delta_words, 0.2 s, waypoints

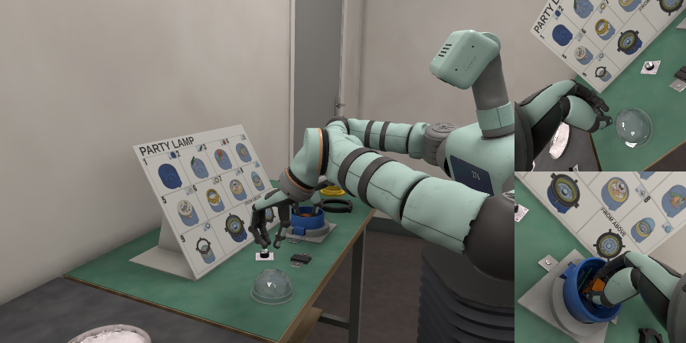R 124 362 1000, 0 100 -2, -87 1 49, 19, tips 13 23 105, 18 54 106, 3 55 105. L 23 296 688, 0 100 -1, 89 0 -46, 7, tips 12 -29 104, 18 -49 105, 4 -49 106. Camera 401, 0 23 97, 100 1 0

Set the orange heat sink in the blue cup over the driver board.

R down 3 close 15t502518494i499487496m500494498 L away 1 close 1t500500500i500500500m500500500
